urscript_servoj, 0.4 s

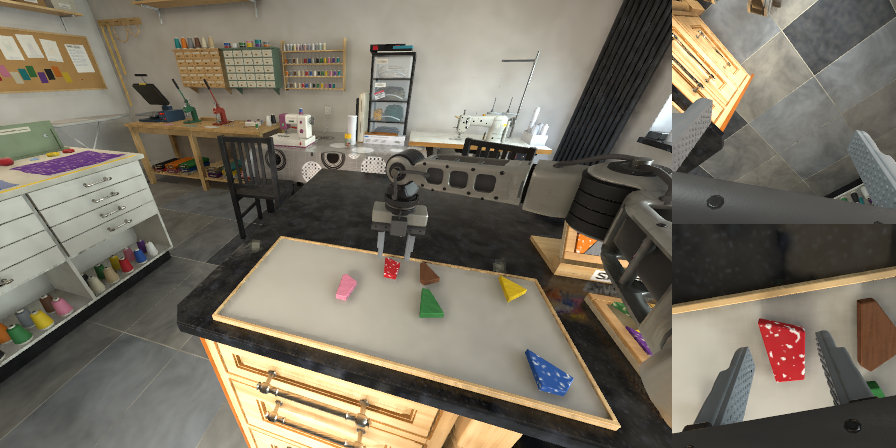R joints 95 55 -100 81 -86 85 62, 504 -346 49, 0 -1 -100, -58 -81 1, 51. L joints 15 141 34 98 -24 115 -145, 218 263 433, 0 0 -100, 0 100 0, 110. Torso joints 448. Base. Head -23 31. Camera 123 -35 410, 79 -34 -51, -39 -92 0
servoj([1.6631, 0.9532, -1.7396, 1.4170, -1.5093, 1.4902, 1.0788]) # right
rq_move(138) # right
servoj([0.2543, 2.4606, 0.5860, 1.7190, -0.4208, 2.0138, -2.5299]) # left
rq_move(0) # left
set_torso([0.448])
set_base([0.000, 0.000, 0.0000])
set_head([-0.4031, 0.5354])

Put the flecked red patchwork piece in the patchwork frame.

servoj([1.6483, 0.9562, -1.7405, 1.4128, -1.5140, 1.4723, 1.0684]) # right
set_base([0.000, 0.000, 0.0003])
